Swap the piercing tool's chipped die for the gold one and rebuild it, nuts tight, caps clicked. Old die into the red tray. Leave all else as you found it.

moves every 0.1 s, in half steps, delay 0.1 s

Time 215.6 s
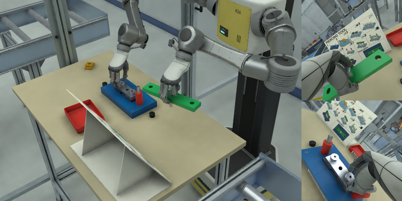C536 R456729597500600500447500415033t514526634i526575635m507575635r489544571e472654706 L511698524500600500563500578042t514479634i526421635m507421635r489453560e603660496

R548500487 Lt501457484
R502498458 Lt501457484
R450498463m500498500e496490451 Lt501457484
R421498505e500482494 Lt501457484
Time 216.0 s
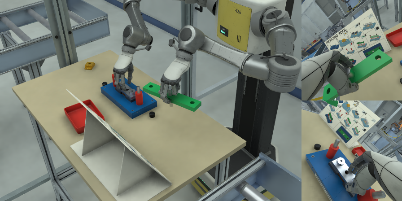C536 R460729592500600500447500415036t514524634i526576636m507577635r489544572e471656702 L511698524500600499563500578042t514479634i526421635m507421635r489453560e603660496

R444496549 Lt501457484
R491496572t502513500 Lt501457484
R553500545t502511500 Lt501457484
R582498500t500503500 Lt501457484
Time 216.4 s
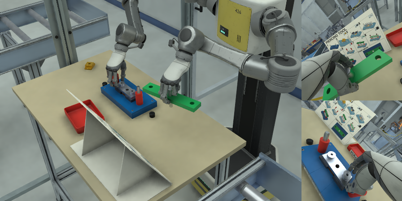C536 R454729600500600499447500415036t514524634i526577636m507576635r489544572e472654707 L511698524500600500563500578042t514479634i526421635m507421635r489453560e603660496

R560498461 Lt501457484
R510500437t500498500m501492498 Lt501457484
R452498458m500494499e494494448 Lt501457484
R420498507m500499500 Lt501457484
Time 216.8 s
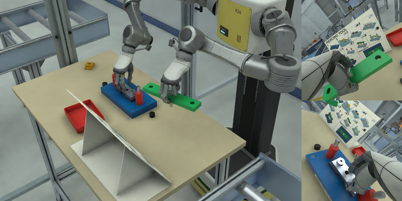C536 R460729592500600500447500415035t514525634i526576636m507577635r489544572e471656702 L511698524500600500563500578042t514479634i526421635m507421635r489453560e603660496

R444496551 Lt501457484
R489496573t502510499m500501500 Lt501457484
R552502544t502510499 Lt501457484
R580500499t500503500 Lt501457484
